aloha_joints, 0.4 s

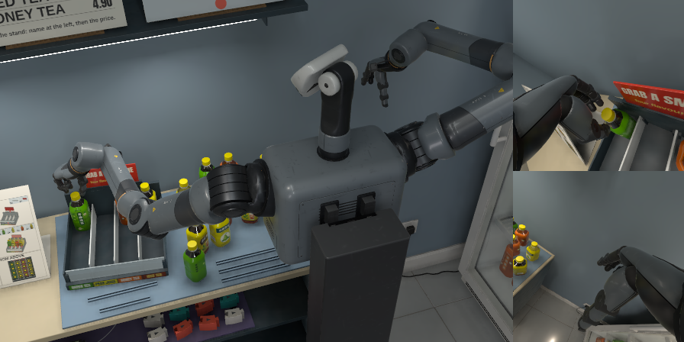R joints 49 130 -42 128 -73 47 -153, 441 -299 497, 0 0 -100, 100 -1 0, 96, tips 17 -13 122, 29 106 123, 6 107 125, -18 107 121. L joints 28 42 -7 56 15 -57 47, 638 604 201, 2 2 -100, -67 -74 -3, 36, tips 17 -21 123, 26 -74 125, 6 -73 125, -13 -42 60. Torso joints 916. Camera -858 415 1476, 73 -20 -66, -28 -96 -3
[0.483, 0.732, -0.119, 0.972, 0.257, -0.998, 0.823, 0.38, 0.017, -0.021, 0.123, 0.026, -0.074, 0.125, 0.006, -0.073, 0.125, -0.013, -0.042, 0.060, 0.849, 2.272, -0.739, 2.234, -1.275, 0.823, -2.666, 1.00, 0.017, -0.013, 0.122, 0.029, 0.106, 0.123, 0.006, 0.107, 0.125, -0.018, 0.107, 0.121, 0.916]

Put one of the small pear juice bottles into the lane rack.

[0.283, 0.693, -0.127, 1.392, 0.184, -1.199, 0.942, 0.41, 0.017, -0.019, 0.123, 0.026, -0.075, 0.125, 0.006, -0.075, 0.125, -0.013, -0.040, 0.066, 0.846, 2.268, -0.739, 2.230, -1.277, 0.822, -2.667, 1.00, 0.017, -0.013, 0.122, 0.029, 0.106, 0.124, 0.006, 0.107, 0.125, -0.018, 0.107, 0.121, 0.916]
